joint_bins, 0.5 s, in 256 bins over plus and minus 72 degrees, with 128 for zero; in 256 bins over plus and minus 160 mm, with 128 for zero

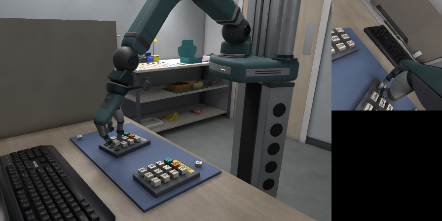R joints -29 54 86 16 -4, 587 312 60, -18 -15 -97, 82 53 -24, 5, tips 15 32 124, 16 60 125, 7 44 66. Torso joints 638. Camera 586 1008 365, -21 -93 -30, -98 22 0

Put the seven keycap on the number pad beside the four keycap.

128 128 128 127 129 0 128 128 128 128 128 128 128 128 128 128
